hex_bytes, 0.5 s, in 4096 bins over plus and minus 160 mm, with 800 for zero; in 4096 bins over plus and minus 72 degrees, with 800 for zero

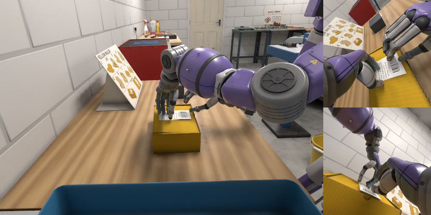R 90 297 707, -87 50 -2, -50 -87 7, 24, tips 15 27 124, 21 66 125, 4 66 126, -13 67 122. L 12 319 689, -7 99 -13, 24 -11 -96, 34, tips 14 -22 124, 22 -71 126, 4 -72 125, -13 -72 122. Base. Camera 1210, -2 39 92, 100 4 0

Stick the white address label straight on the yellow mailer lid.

7F57F680C800800800C0E80080080080080080080080080080080080080080080080080080090F8008008007E27FF7F0800800800800800800800800800
